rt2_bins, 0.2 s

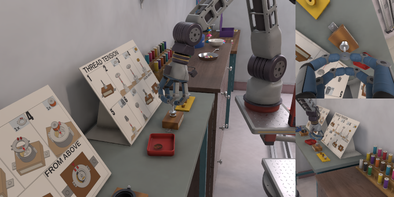R 760 336 90, 28 21 -94, -60 80 0, 21, tips 19 -18 131, 18 19 131, -18 6 130, -18 -6 130. Base. Camera 729 1150 484, 12 -90 -41, -99 -10 -7

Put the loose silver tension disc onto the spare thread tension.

0 128 128 124 128 128 128 242 128 128 128 128 128 128 128 128 128 128 128 128 128 128 128
